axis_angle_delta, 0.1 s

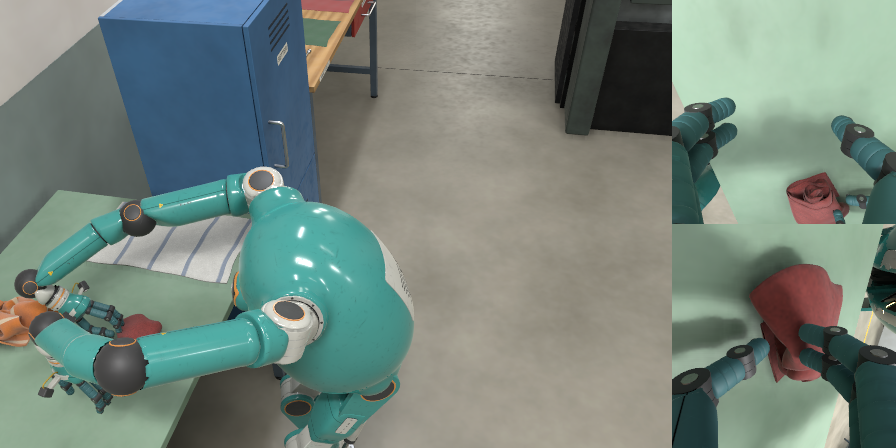R 518 -102 841, -66 13 -74, -73 13 67, 24, tips 0 -21 145, 12 20 146, -12 20 147. L 533 156 916, -1 0 -100, 83 -56 -1, 79, tips 0 49 145, 12 -47 147, -12 -48 147. Base. Camera 52 1077 2128, -9 -75 -66, -99 16 -5

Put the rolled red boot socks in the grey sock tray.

right position: 1.2 -0.2 0.5; rotation: -0.20 -0.98 0.00 5.4; gripper: 2.4; thumb: 0.0 0.0 0.0; index: 0.0 0.0 0.0; middle: 0.0 0.0 0.0
left position: 0.0 0.0 0.0; gripper: 8.0
